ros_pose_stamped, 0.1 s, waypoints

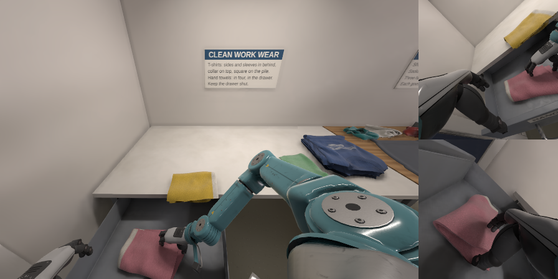R 436 -152 699, 16 9 -98, 86 48 18, 74, tips 15 5 124, 20 94 124, 4 93 124. L 455 74 902, 7 -5 -100, -85 52 -9, 88, tips 15 5 125, 21 -98 125, 4 -98 126. Base. Head -45 30. Camera 145 -64 1354, 61 -61 -50, -71 -71 0
right_pose: {position: {x: 0.4362, y: -0.1524, z: 0.6987}, orientation: {x: 0.503, y: 0.860, z: 0.079, w: 0.049}}
right_gripper: {position: 0.0736}
right_thumb: {thumb_x: 0.0152, thumb_y: 0.0051, thumb_z: 0.1240}
right_index: {index_x: 0.0203, index_y: 0.0943, index_z: 0.1242}
right_middle: {middle_x: 0.0040, middle_y: 0.0933, middle_z: 0.1245}
left_pose: {position: {x: 0.4553, y: 0.0742, z: 0.9023}, orientation: {x: -0.490, y: 0.871, z: -0.038, w: 0.022}}
left_gripper: {position: 0.0877}
left_thumb: {thumb_x: 0.0146, thumb_y: 0.0047, thumb_z: 0.1247}
left_index: {index_x: 0.0210, index_y: -0.0979, index_z: 0.1254}
left_middle: {middle_x: 0.0040, middle_y: -0.0981, middle_z: 0.1255}
base: {forward: 0.0000, left: 0.0000, turn_left: 0.000}
head: {pan: -0.785, tilt: 0.525}

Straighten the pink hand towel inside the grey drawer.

right_pose: {position: {x: 0.4352, y: -0.1535, z: 0.7001}, orientation: {x: 0.503, y: 0.860, z: 0.078, w: 0.048}}
right_gripper: {position: 0.0768}
right_thumb: {thumb_x: 0.0150, thumb_y: 0.0027, thumb_z: 0.1237}
right_index: {index_x: 0.0209, index_y: 0.0902, index_z: 0.1251}
right_middle: {middle_x: 0.0039, middle_y: 0.0947, middle_z: 0.1244}
left_pose: {position: {x: 0.4548, y: 0.0741, z: 0.9025}, orientation: {x: -0.492, y: 0.870, z: -0.038, w: 0.021}}
left_gripper: {position: 0.0881}
left_thumb: {thumb_x: 0.0147, thumb_y: 0.0050, thumb_z: 0.1246}
left_index: {index_x: 0.0210, index_y: -0.0980, index_z: 0.1252}
left_middle: {middle_x: 0.0041, middle_y: -0.0987, middle_z: 0.1255}
